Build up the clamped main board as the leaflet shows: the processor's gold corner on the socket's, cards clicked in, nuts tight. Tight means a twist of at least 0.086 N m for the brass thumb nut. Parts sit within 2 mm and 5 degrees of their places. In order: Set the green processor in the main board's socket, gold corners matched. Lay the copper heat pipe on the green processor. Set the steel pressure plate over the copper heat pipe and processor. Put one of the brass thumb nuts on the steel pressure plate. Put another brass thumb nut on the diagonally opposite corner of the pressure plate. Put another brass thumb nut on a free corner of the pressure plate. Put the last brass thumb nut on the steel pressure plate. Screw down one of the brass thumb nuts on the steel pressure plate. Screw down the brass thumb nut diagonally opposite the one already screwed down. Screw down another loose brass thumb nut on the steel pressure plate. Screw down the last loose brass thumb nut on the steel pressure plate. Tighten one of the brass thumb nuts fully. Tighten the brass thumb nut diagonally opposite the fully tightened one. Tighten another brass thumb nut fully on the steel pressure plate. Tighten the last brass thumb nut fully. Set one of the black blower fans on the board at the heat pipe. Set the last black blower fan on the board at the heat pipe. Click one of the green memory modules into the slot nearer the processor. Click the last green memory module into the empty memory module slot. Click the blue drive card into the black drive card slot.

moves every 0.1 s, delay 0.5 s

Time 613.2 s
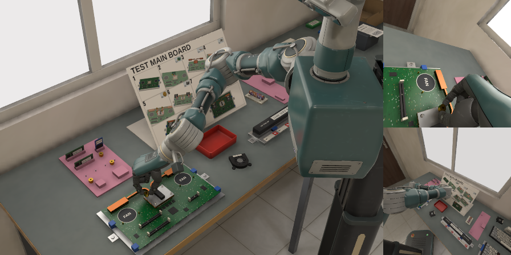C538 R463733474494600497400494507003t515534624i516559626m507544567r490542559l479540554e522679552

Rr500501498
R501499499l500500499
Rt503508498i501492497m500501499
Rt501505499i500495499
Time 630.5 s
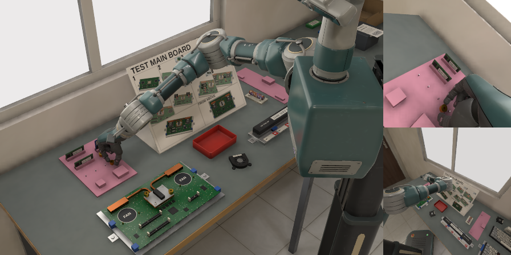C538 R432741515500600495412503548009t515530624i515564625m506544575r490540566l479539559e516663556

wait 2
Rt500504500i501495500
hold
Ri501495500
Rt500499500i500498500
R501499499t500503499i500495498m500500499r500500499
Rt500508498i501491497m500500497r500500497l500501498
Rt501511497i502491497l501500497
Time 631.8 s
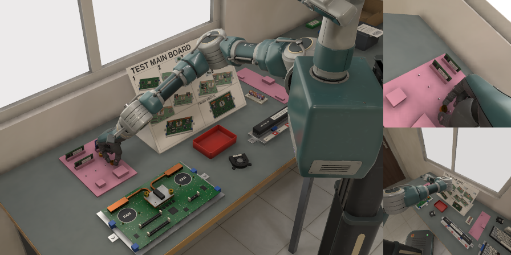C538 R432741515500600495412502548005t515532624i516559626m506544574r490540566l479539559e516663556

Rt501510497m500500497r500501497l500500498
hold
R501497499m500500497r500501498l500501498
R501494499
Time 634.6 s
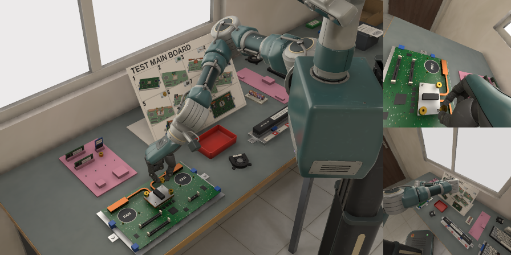C538 R474730483504600497403503477003t515534624i516558625m507545563r490542556l478542551e527658566

R501506498499500505500
R501507498500502503500
R501506499500506501500
R501504499501514500500
R501503499501525500500
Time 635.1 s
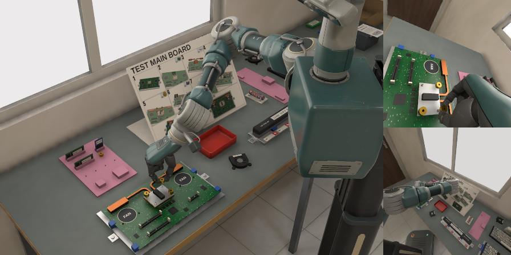C538 R474730483501600497403501477003t515534624i516558625m507545563r490542556l478542551e528658566

R501501498501535500500e481521481
R501500498500540500500
R501500499500541500500
R501500499501541500500
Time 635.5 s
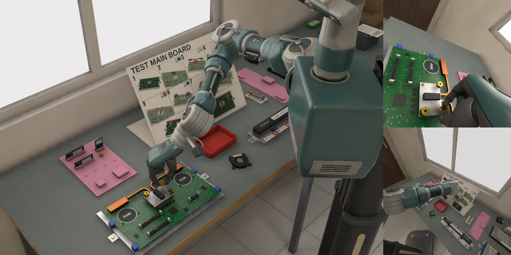C538 R474733483497600496402496480003t515534624i516558625m507545563r490542556l478542551e529661565

R501499499501536500500e483522471
R501499499501527500500
R501500499501517500500
hold
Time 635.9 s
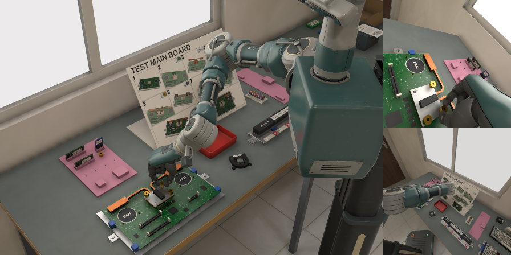C538 R474734483496600498403496525003t514534624i516558625m507545563r490542556l478542551e522670558

hold
R501499499500500500500t503510497r500501500
hold
Rt502505499i501495499
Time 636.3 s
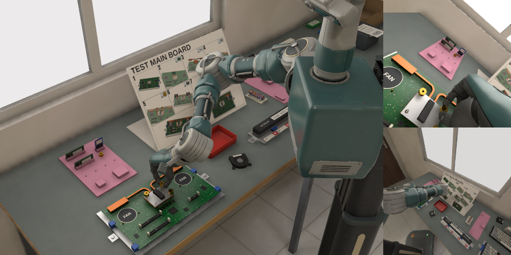C538 R474733483494600500427496568003t514534624i516558625m507545563r490542556l478542551e516679546

Rt499500500i500499500r500499500
Rt499499500i500501500
R500500499t500498500i500501500
Rt500498500i500502500
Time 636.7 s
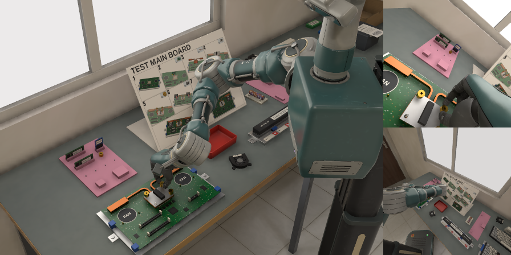C538 R474733483494600501432496573003t514534624i516558625m507545563r490543556l478542551e515680545

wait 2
Ri499502500m500500503r500498502l500499501
Rt501499500m500499506r500499506l501498505
Rm500497506r500500505l500499504
Rm500499506r500500504l501498504
Rm499501504r500500502l501498503
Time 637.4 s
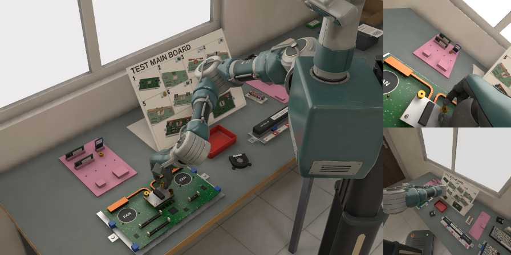C538 R474733483494600500431496573007t514531624i516561626m507545563r490542556l478542551e515680545

Rm499501504r500500502l501499503
R501498499r500500502
R501494499r500500502
R499488501500501501500m500500501r500500502l500500501
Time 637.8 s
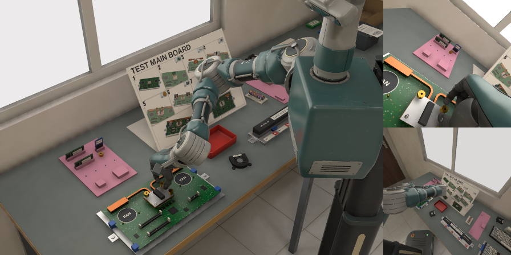C538 R474733483494600500431496573008t515530624i515563626m507543569r490541561l478540555e515680545

R495482504500504502500l500500501
R487481511499510505500e497491504
R475483520499517509500
R464488529498524512500
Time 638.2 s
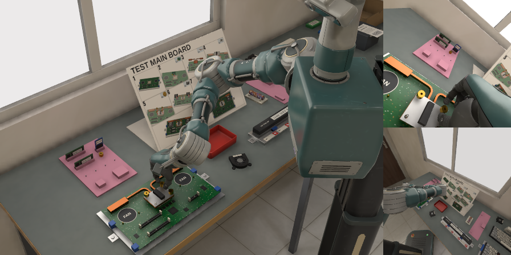C538 R474733483494600500431496573008t515530624i515563626m506544573r490541564l479539558e515680545

R457492535497529514500
R455496538496531513500e498499498
R453498538495531509500
R452499538494531505500
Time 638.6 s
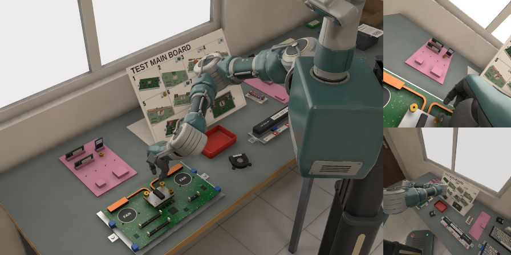C538 R470726486489599500439493579008t515530624i515563626m506544574r490541565l479539559e514678546

R452500538494530501500
R454501536495529499500
R458503533495526499500e476492474
R467504525496521500500e479491476
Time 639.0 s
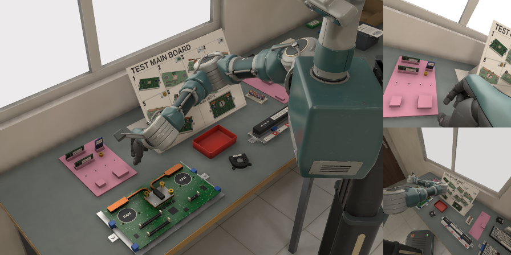C538 R450723501472596503478491597008t515530624i515563626m506544574r490541565l479539559e514677546

R479503517497514501500
R490502508499507501500
R497500502500503501500
R500499499
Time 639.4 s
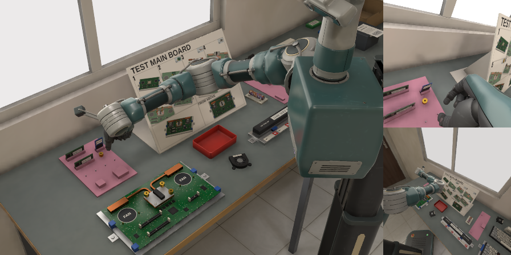C538 R430724517474596507521499598008t515530624i515563626m506544574r490541565l479539559e507677539

hold
hold
R500505499
R500513499
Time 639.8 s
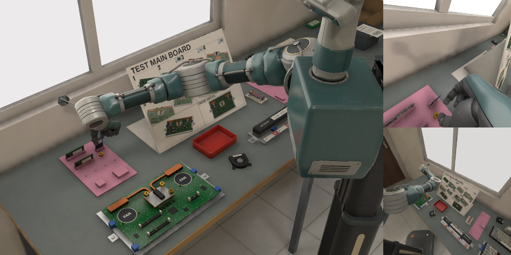C538 R422725524475596508538503592008t515530624i515563626m506544574r490541565l479539559e501674531

R501523498
R502528498500499500500
R502527499
R501521500
R501513499
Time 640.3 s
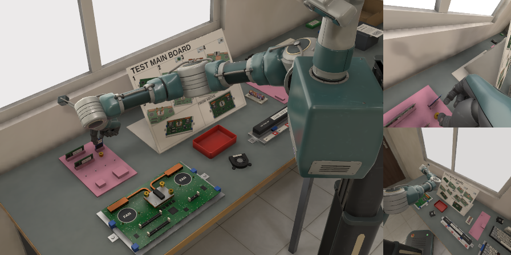C538 R422726524474596508539503592008t515530624i515563626m506544574r490541565l479539559e501675531

R501507499
R501502499
hold
hold
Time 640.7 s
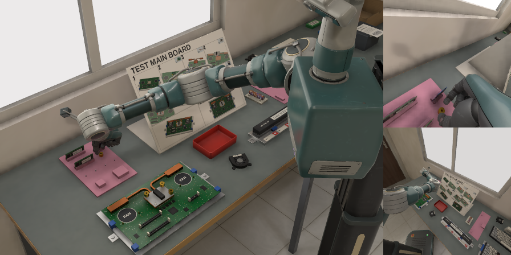C538 R422736524475596508538503593008t515530624i515563626m506544574r490541565l479539559e502679528

hold
Rt500502501i500496500
Rt500504501i501494500
Rt500504500i501493499
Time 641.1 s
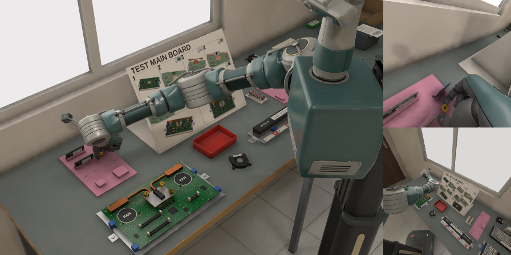C538 R422741524474596508538503593008t515530624i515563626m506544574r490541565l479539559e502680526

Rt500506500i501493500
Rt501505499i501495499
Rt501509497i501492497m500500498r500500498l500501499
R501500499t502512496i502488495m500500497r500500497l501500497
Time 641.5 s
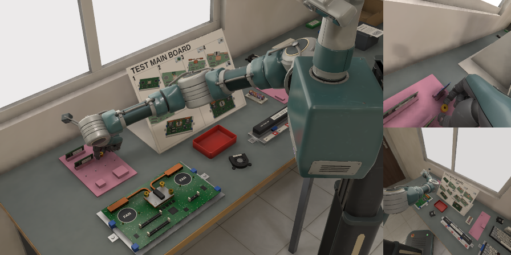C538 R422740524474596508538503593007t515531625i515562626m506544574r490541565l479539559e502680526

Rm500500497l501501497
Rt501513496i502488496m500500497r500500497
Rm500500497r500500497l501501498
Rm500500497l500500498
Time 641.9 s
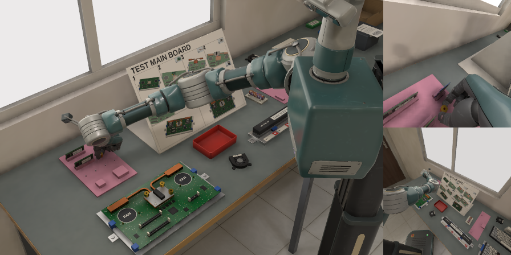C538 R422740524474596508538503593003t515533625i516558627m506544574r490541565l479539559e502680526

Rm500500497r500500497l500500498
R501496499
R501492499m500500497r500501497l500501498
R501486499
